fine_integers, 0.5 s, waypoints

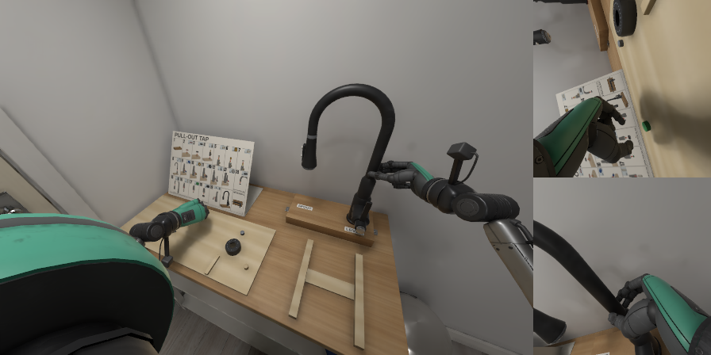R 631 21 1032, 15 90 -40, 99 -16 1, 19, tips 24 29 124, 25 63 125, 5 62 124, -10 43 56, -22 42 51. L 359 543 852, 49 69 -54, -80 60 4, 19, tips 15 -23 124, 15 -70 126, 6 -44 74, -10 -40 66, -21 -39 60. Base. Head 32 31. Camera 118 47 1340, 67 46 -59, 53 -84 -5
63111,2077,103249,-16478,-14083,-10820,1885,2367,2888,12352,2461,6319,12472,525,6227,12364,-987,4308,5621,-2176,4185,5061,35922,54331,85209,-9647,19718,5766,1876,1476,-2327,12418,1550,-7032,12572,630,-4374,7444,-1010,-4010,6590,-2131,-3916,5973,0,0,0,5662,5472

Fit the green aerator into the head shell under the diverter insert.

63325,2253,102979,-16539,-13992,-10717,399,2471,7087,10152,2094,4297,11614,498,4324,11364,-1002,4290,5604,-2141,4186,5053,35663,54838,83633,-10119,19587,5526,1866,1547,-2318,12359,1530,-7059,12574,627,-4377,7473,-939,-4013,6590,-2101,-3917,5986,-1,-2,-2,5658,5470
